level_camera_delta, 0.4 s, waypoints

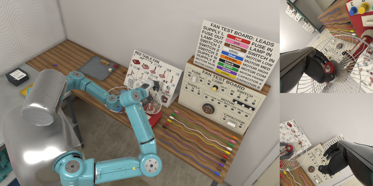R 86 811 800, 43 85 30, 38 -47 79, 34, tips 15 23 125, 21 71 125, 4 71 126. L 60 1018 988, 63 -1 78, -77 -14 62, 38, tips 15 -20 124, 21 -73 126, 3 -74 126. Base. Camera 1281, 2 71 70, 100 -2 0

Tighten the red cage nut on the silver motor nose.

R500500500500500500501t500500500 L499500501556499570485t501489498i500508499m500505499 B500500500
